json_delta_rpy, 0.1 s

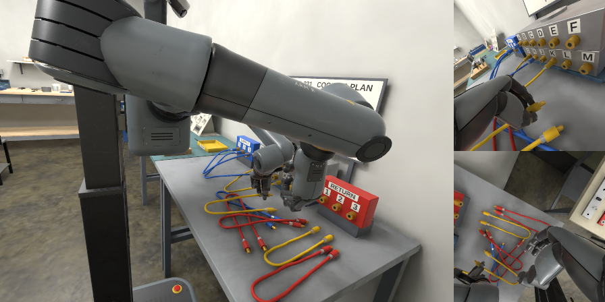R 304 -371 1061, 10 86 -49, -7 -49 -87, 48, tips 17 14 123, 26 79 124, 6 79 125, -13 40 67. L 420 -116 881, 18 0 -98, -24 -97 -5, 9, tips 16 -33 124, 25 -60 125, 6 -57 124, -14 -43 57. Base. Camera -33 -742 1279, 40 87 -30, 92 -39 8

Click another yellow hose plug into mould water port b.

{"right": {"position": {"x": 1.1, "y": 2.1, "z": -1.7}, "rotation": {"roll": -0.8, "pitch": 0.1, "yaw": 0.0}}, "left": {"position": {"x": -0.1, "y": 0.0, "z": 2.0}, "rotation": {"roll": -0.1, "pitch": -0.3, "yaw": 0.0}, "grip": 0.00}}
